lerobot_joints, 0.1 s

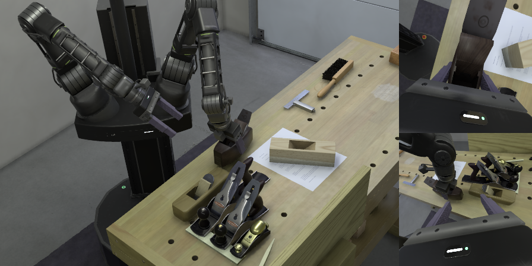R joints -23 13 18 122 22 22 124, 390 180 209, 19 71 -68, 97 -25 0, 84. L joints -12 9 -28 126 -38 59 148, 328 374 38, -25 22 -94, 67 75 0, 69. Torso joints 538. Camera 1860 284 1349, -78 -1 -63, 5 100 -8
{"right_j1.pos": -23.0, "right_j2.pos": 12.9, "right_j3.pos": 18.5, "right_j4.pos": 122.0, "right_j5.pos": 22.3, "right_j6.pos": 21.8, "right_j7.pos": 123.7, "right_grip.pos": 76, "left_j1.pos": -11.6, "left_j2.pos": 8.7, "left_j3.pos": -27.9, "left_j4.pos": 126.0, "left_j5.pos": -37.7, "left_j6.pos": 58.9, "left_j7.pos": 148.2, "left_grip.pos": 63, "t1.pos": 537.6}

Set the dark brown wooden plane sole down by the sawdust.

{"right_j1.pos": -23.0, "right_j2.pos": 12.9, "right_j3.pos": 18.5, "right_j4.pos": 122.0, "right_j5.pos": 22.3, "right_j6.pos": 21.7, "right_j7.pos": 123.7, "right_grip.pos": 76, "left_j1.pos": -12.9, "left_j2.pos": 2.7, "left_j3.pos": -27.2, "left_j4.pos": 124.2, "left_j5.pos": -38.4, "left_j6.pos": 66.4, "left_j7.pos": 145.0, "left_grip.pos": 54, "t1.pos": 538.0}
